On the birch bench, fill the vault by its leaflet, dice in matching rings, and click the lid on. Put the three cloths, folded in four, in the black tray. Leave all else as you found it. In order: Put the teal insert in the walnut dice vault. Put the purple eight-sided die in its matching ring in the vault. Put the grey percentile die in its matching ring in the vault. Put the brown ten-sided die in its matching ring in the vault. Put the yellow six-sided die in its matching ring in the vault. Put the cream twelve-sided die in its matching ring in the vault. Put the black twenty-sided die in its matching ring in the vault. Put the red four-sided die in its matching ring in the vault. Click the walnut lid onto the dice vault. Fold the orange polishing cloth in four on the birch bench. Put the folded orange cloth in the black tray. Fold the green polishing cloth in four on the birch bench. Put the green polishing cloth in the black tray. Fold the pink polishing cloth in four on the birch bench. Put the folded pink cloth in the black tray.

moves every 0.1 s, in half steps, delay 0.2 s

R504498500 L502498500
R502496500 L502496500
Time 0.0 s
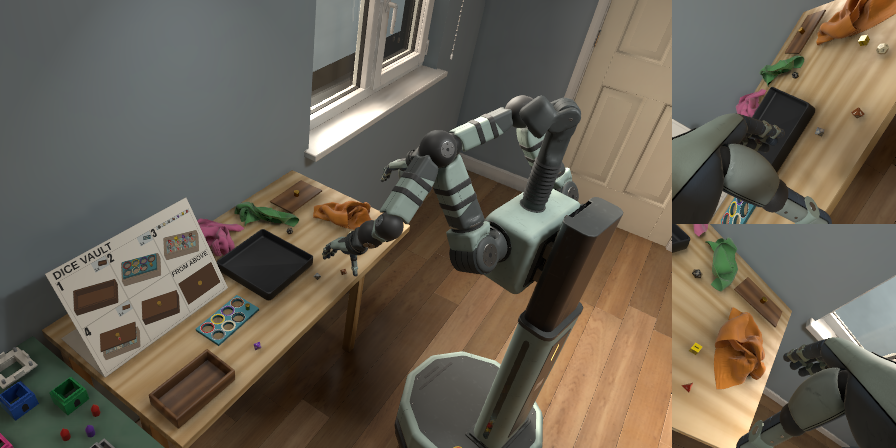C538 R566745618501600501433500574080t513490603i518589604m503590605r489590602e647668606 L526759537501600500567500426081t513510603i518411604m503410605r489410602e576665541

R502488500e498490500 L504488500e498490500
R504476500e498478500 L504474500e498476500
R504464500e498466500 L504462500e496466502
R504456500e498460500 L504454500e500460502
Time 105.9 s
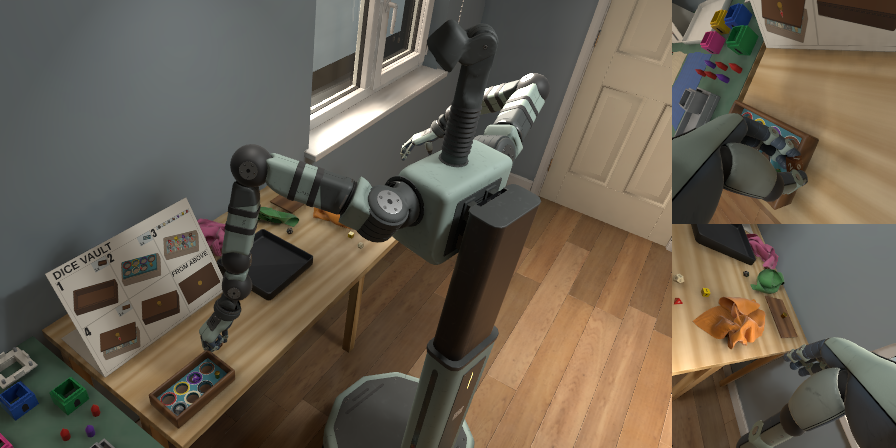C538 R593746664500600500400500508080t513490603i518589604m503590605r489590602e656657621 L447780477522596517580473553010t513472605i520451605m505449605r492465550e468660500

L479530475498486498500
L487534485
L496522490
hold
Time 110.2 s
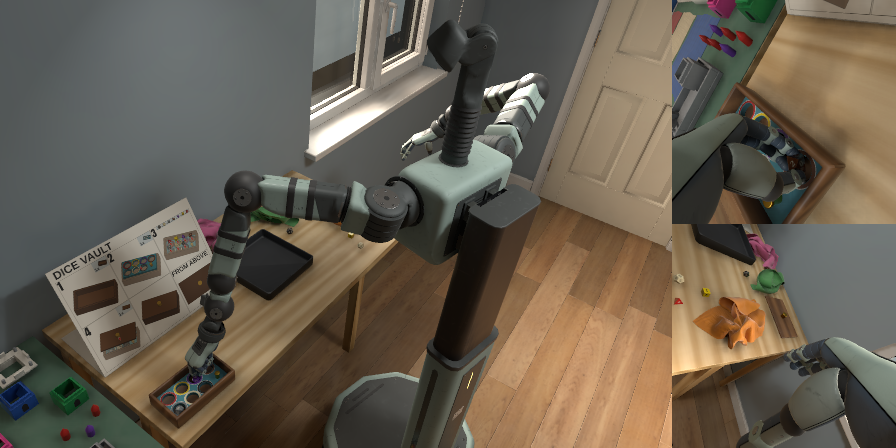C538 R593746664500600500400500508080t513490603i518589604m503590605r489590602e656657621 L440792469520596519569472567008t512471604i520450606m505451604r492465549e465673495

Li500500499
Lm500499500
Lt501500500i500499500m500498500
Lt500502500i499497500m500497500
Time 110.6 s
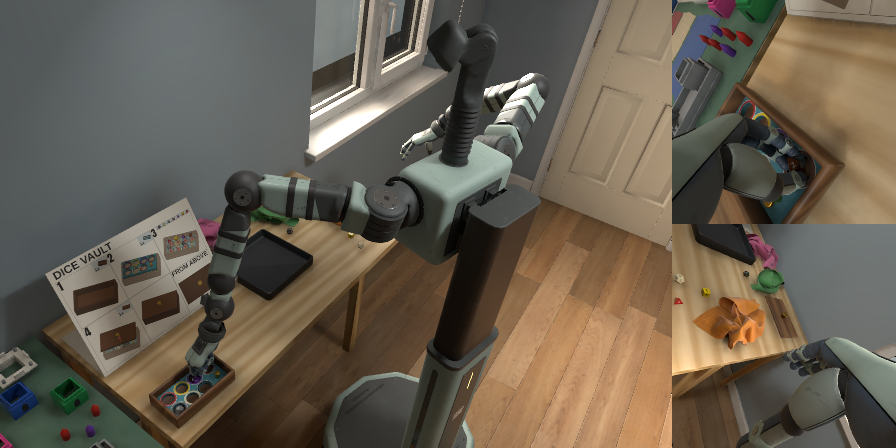C538 R593746664500600500400500508080t513490603i518589604m503590605r489590602e656657621 L440792469520596519569472567011t511473605i520449606m505450604r492465549e465673495

Lt500503500i499497500m500497500
Lt500503499i499496500m500499500
hold
hold
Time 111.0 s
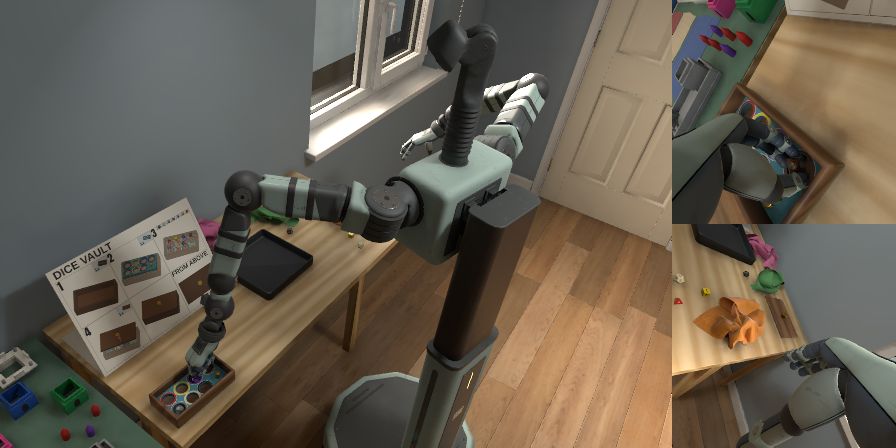C538 R593746664500600500400500508080t513490603i518589604m503590605r489590602e656657621 L440791469520596519569472567015t511475605i520447605m505447604r492465549e465673495

Lt501500500
Lt500500501i501497501
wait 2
L500500498
hold
Li501496500
hold
L500498498
L500490498i501496501
L502480498
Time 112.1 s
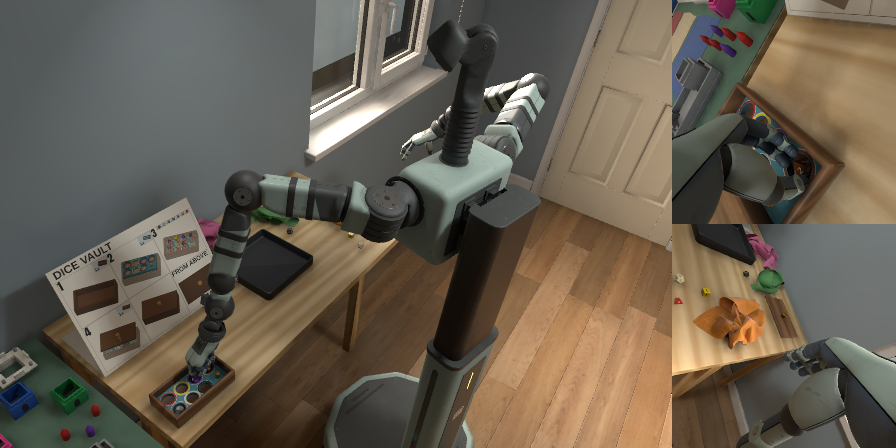C538 R593746664500600500400500508080t513490603i518589604m503590605r489590602e656657621 L440791469520596519569473567018t511477605i520445605m505447604r492465549e465673495

L502468498i500500501m500499500r500501502
L502458498t501500500i499502500m500498501r500501504
L502462498r500501504
L502472500i500502499r500501504
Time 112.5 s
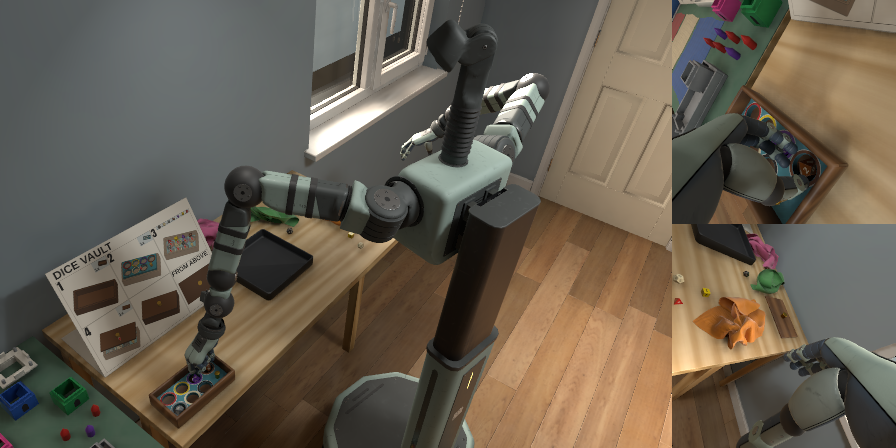C538 R592746664500600500400500508080t513490603i518589604m503590605r489590602e656657621 L440787469520596519569473567020t511477605i521442606m505447604r492465549e465669495

L500484500
Li500501500m500499500r500500502
hold
hold
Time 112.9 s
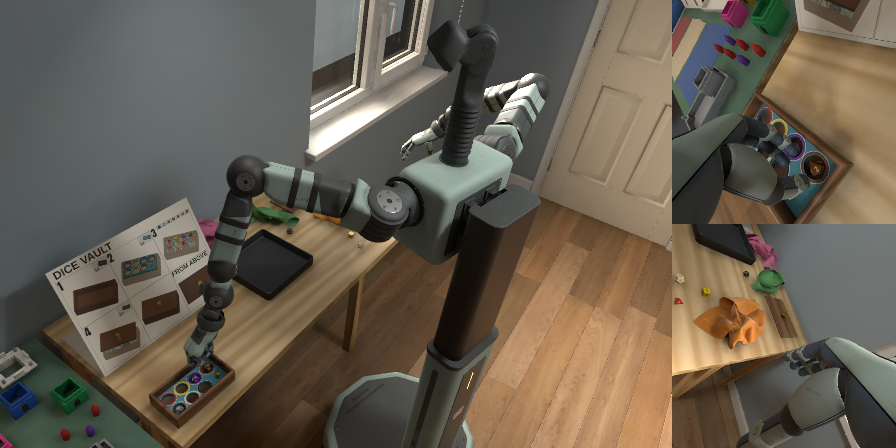C538 R593746664500600500400500508080t513490603i518589604m503590605r489590602e656657621 L440781469520596519569473567019t512477605i520444605m505446605r492466554e466663495

L515500515502508502500t500503500i500498500m500497500
L528498537502516502500t500506500i500494500m500494500
L538496558502524504500t500508500i500492500m500492500
L547496572500530506500
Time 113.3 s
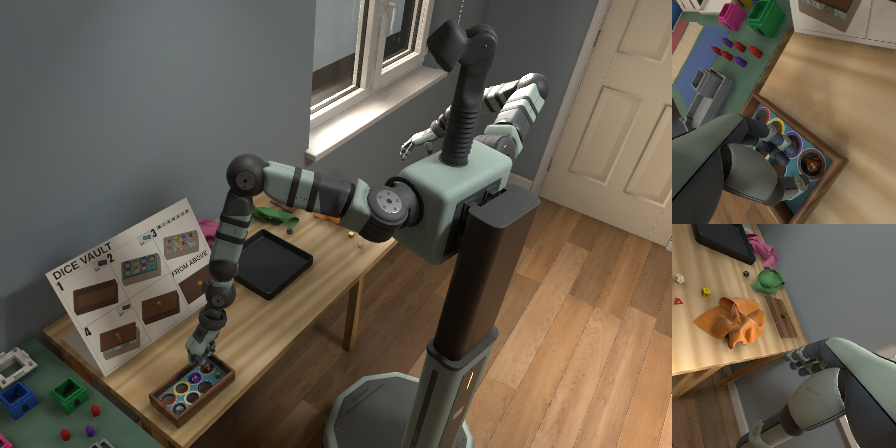C538 R592746664500600500400500508080t513490603i518589604m503590605r489590602e656657621 L442781471520596519571472564022t512478605i520444606m505443605r492466555e467663495

L553498578500534506500
L555498578502534504500
L553498578502534504500i500499500
L553498578502534506500
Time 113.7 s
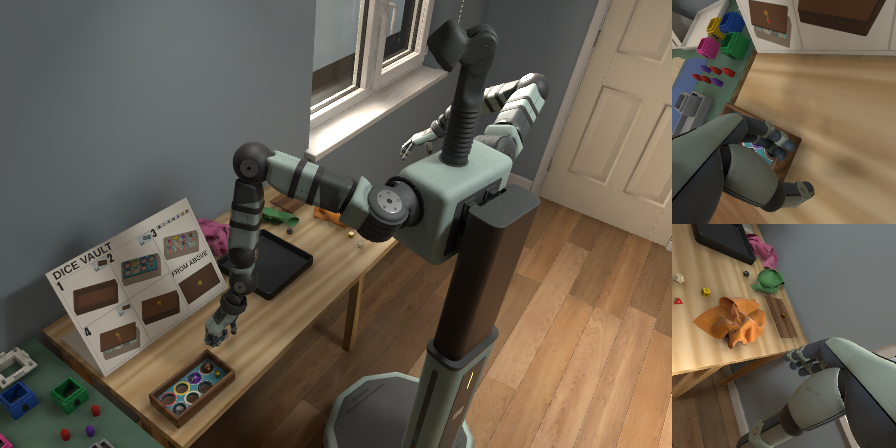C538 R593746664500600500400500508080t513490603i518589604m503590605r489590602e656657621 L452781487520597515585475547036t512485605i520437606m505436605r492466555e468661505

L553498578502534506500
L553498578502534506500
L553498576502534504500
L553498578502532504500
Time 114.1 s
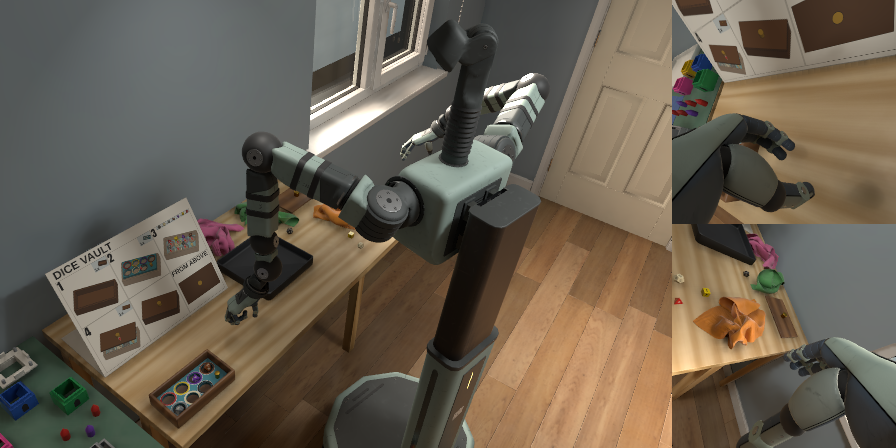C538 R593746664500600500400500508080t513490603i518589604m503590605r489590602e656657621 L463780503520597511595478524036t512485605i520436606m505436605r492466555e472660516

L553496578502532506500
L553496578502534506500
L553498578502534506500
L551498576502534506500
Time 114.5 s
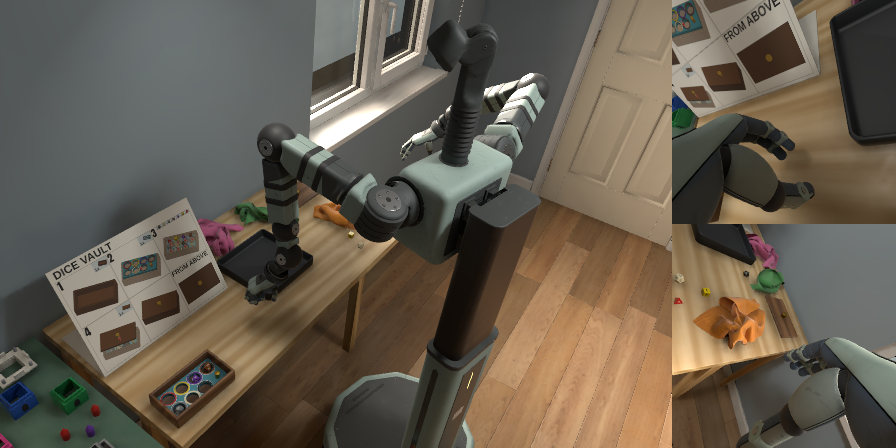C538 R593746664500600500400500508080t513490603i518589604m503590605r489590602e656657621 L474780520518598508598482500037t512485605i520436606m505436605r492466555e479662530

L553498576502534504500e563504563
L553498576502532504500e567502559
L553498576502532506500e564500551
L553498576502534506500e545500532
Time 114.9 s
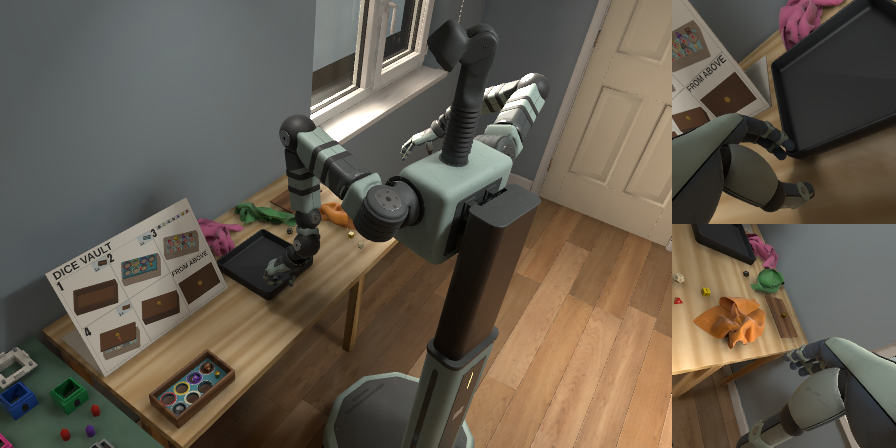C538 R593746664500600500400500508080t513490603i518589604m503590605r489590602e656657621 L485779537516599504596485475037t512485605i520436606m505436605r492466555e490663543

L551498576502534506500e525498517
L551496576502534506500e508500506
L551496576502532504500e512500507
L551498576502532504500e508504506
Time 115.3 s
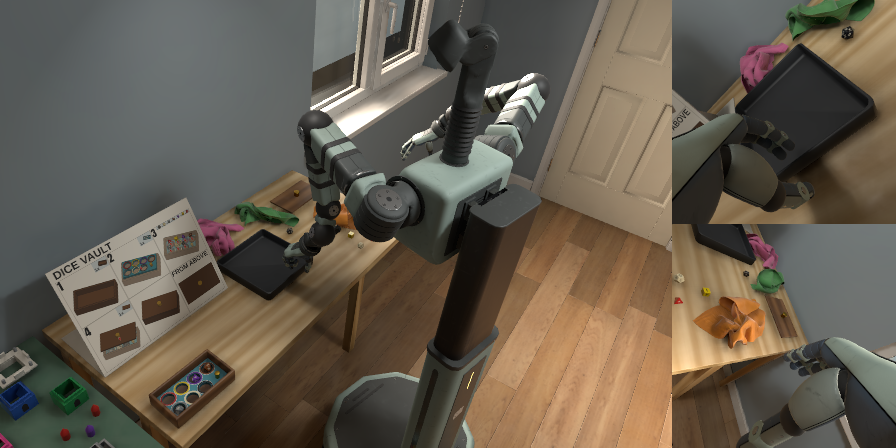C538 R593746664500600500400500508080t513490603i518589604m503590605r489590602e656657621 L496779553513599502587490452037t512485605i520436606m505436605r492466555e500663551

L553498576502534506500e502508504
L555496576502534506500e502510504
L553496576502534506500e506508506
L553496576502534506500e506512506
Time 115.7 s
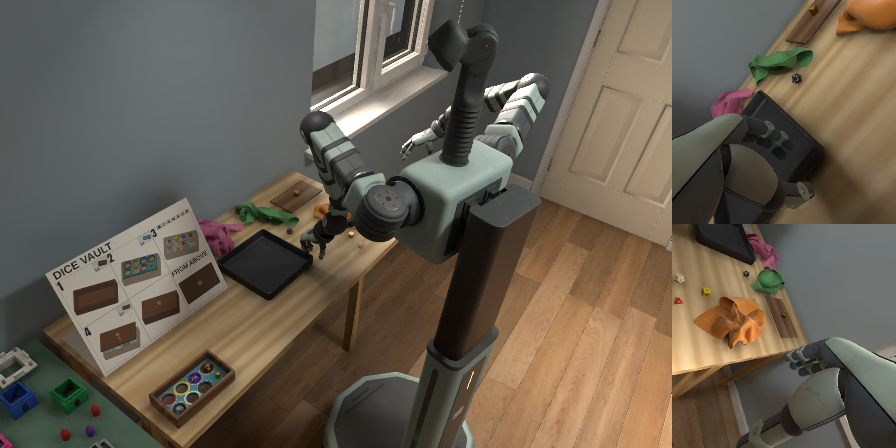C538 R593746664500600500400500508080t513490603i518589604m503590605r489590602e656657621 L508779570509600500573493432037t512485605i520436606m505436605r492466555e502664552

L553496576502534504500e504516506
L553496576502532504500e504518506
L553496574502532504500e502524506
L553498574502534506500e510524510
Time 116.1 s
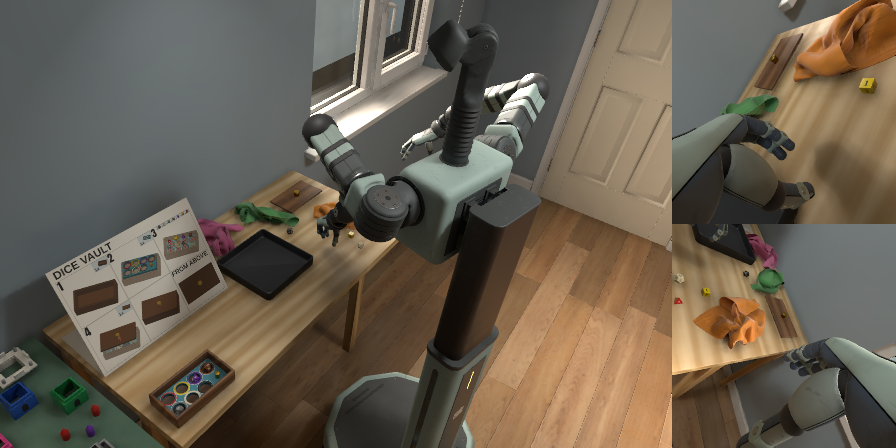C538 R593746664500600500400500508080t513490603i518589604m503590605r489590602e656657621 L519778587506600500554497416037t512485605i520436606m505436605r492466555e503666554

L551498574502534506500e512524509
L551502574502532504500e512532509
L547518568502526504500e508556510
L540534556502518502500e506574504
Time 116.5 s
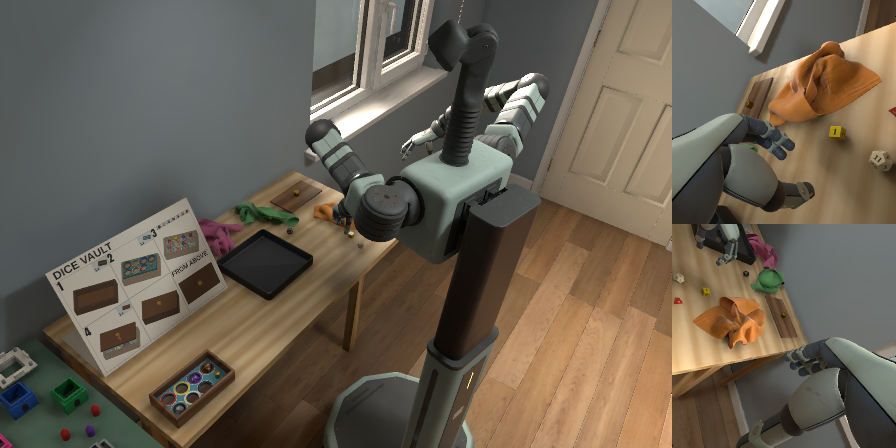C538 R593746664500600500400500508080t513490603i518589604m503590605r489590602e656657621 L530778603501600500532499405037t512485605i520436606m505436605r492466555e505671555

L528540539e506572502
L517536523e508558500
L508522510e508536500
Le504514500
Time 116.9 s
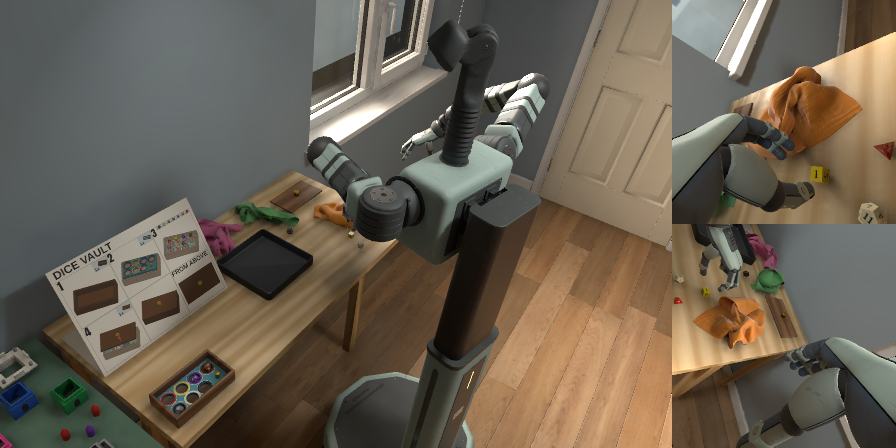C538 R593746664500600500400500508080t513490603i518589604m503590605r489590602e656657620 L537785615500600500522500402037t512485605i520436606m505436605r492466555e507684557

hold
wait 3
L498498496
L498498494
hold
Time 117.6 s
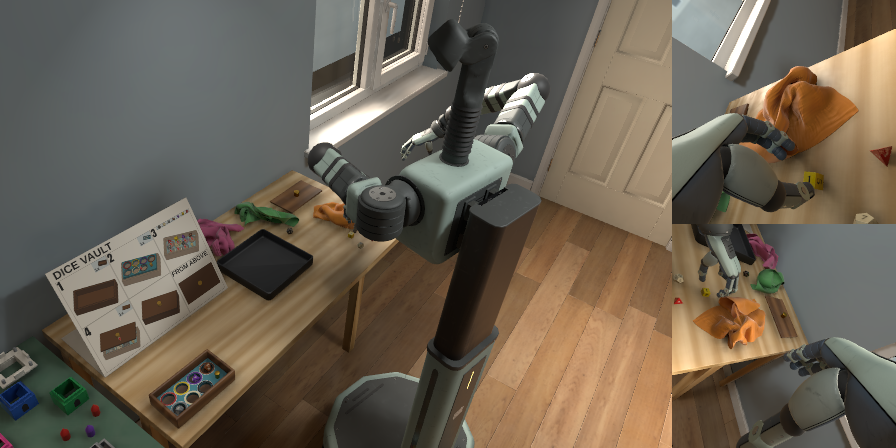C538 R593746664500600500400500508080t513490603i518589604m503590605r489590602e656657621 L538787616501600501522501402037t512485605i520436606m505436605r492466555e508688556

hold
hold
L500500496500500502500
L498504494
L498508494
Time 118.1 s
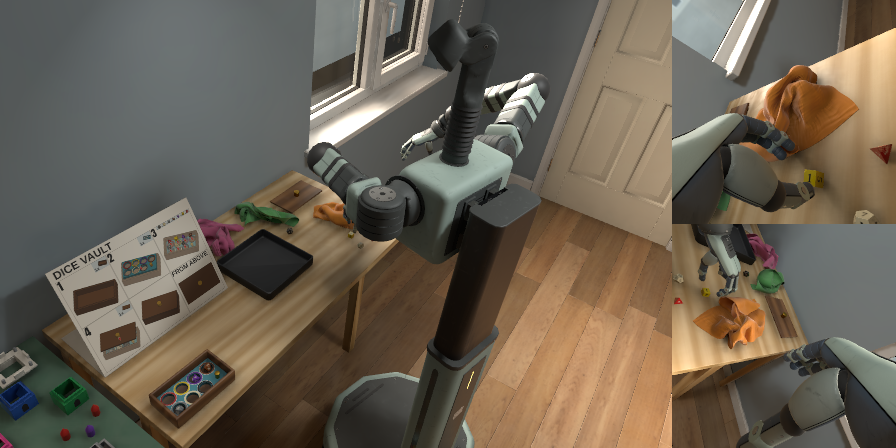C538 R593746664500600500400500508080t513490603i518589604m503590605r489590602e656657621 L538787615501600501522501402037t512485605i520436606m505436605r492466555e507688556

L498510494
L500510494498500500500
L500508494
L498508494
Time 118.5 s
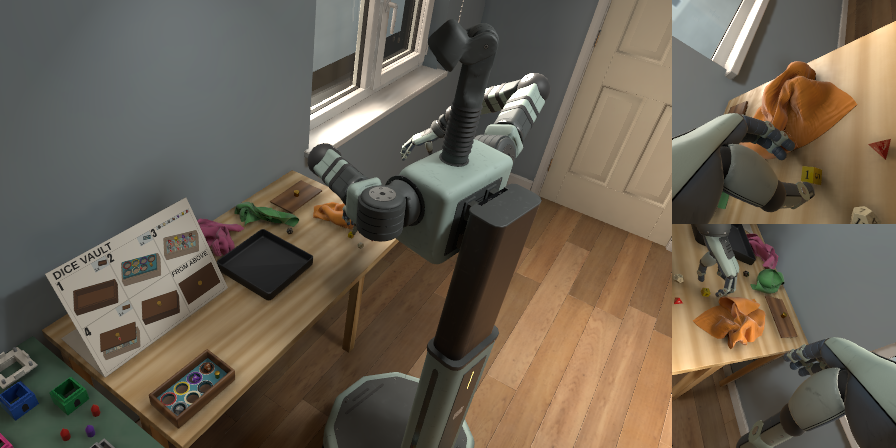C538 R593746664500600500400500508080t513490603i518589604m503590605r489590602e656657621 L537789615500600501522501402037t512485605i520436606m505436605r492466555e508689556

L498510494
L498510496
L500510496
L502508496
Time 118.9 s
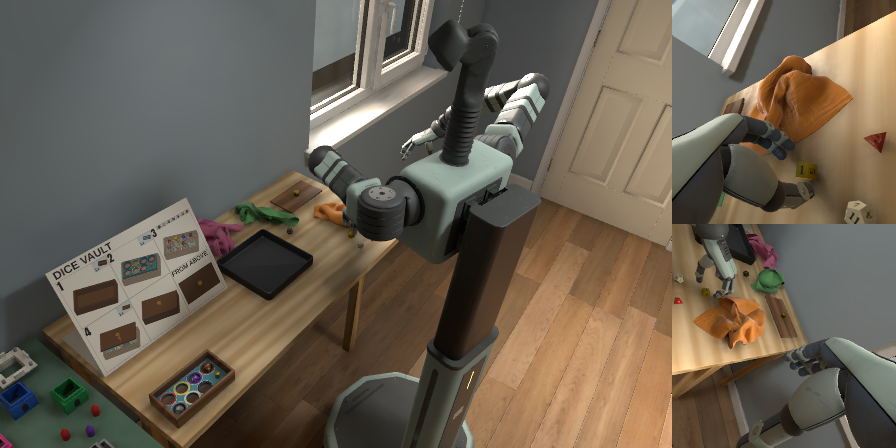C538 R593746664500600500400500508080t513490603i518589604m503590605r489590602e656657621 L537791614500600500522500402037t512485605i520436606m505436605r492466555e508690556

L502508498
L500508498
L500506498e498516496
L500504496e492518492
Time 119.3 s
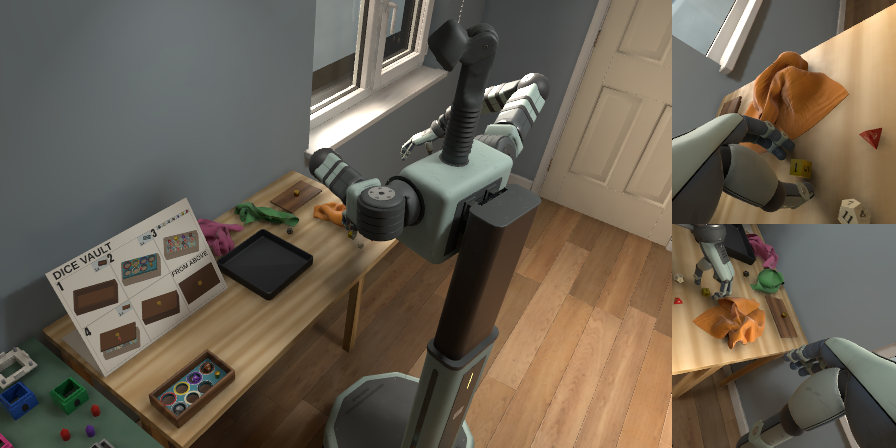C538 R593746664500600500400500508080t513490603i518589604m503590605r489590602e656657621 L537793614500600500522500402037t512485605i520436606m505436605r492466555e509692556

L498504496e492516492
L498504496e498512496
L502504498e502510498
L502502498
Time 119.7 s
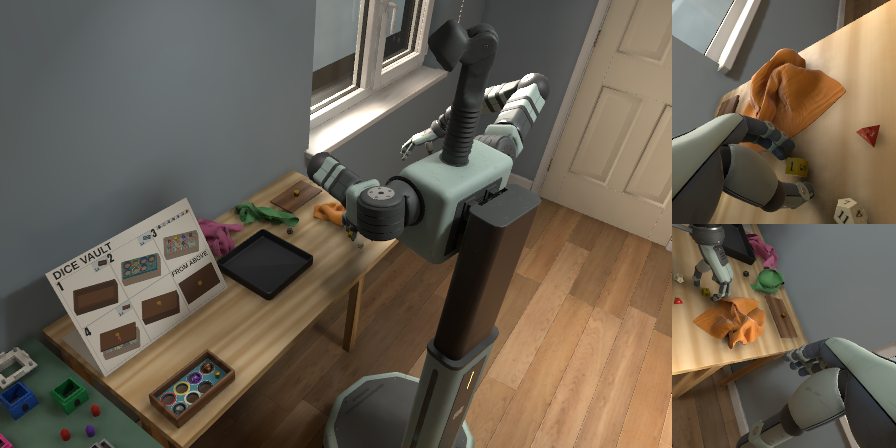C538 R593746664500600500400500508080t513490603i518589604m503590605r489590602e656657621 L537795614500600500522500402037t512485605i520436606m505436605r492466555e507695555

L500502498
L498502498
L500502498
L500504498
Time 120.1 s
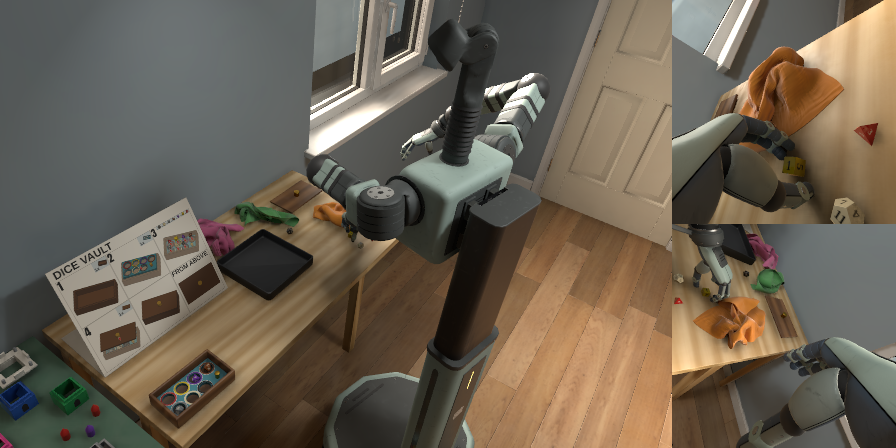C538 R593746664500600500400500508080t513490603i518589604m503590605r489590602e656657621 L537796614500600500522500402037t512485605i520436606m505436605r492466555e507696555

L500498498
L500498496
hold
hold
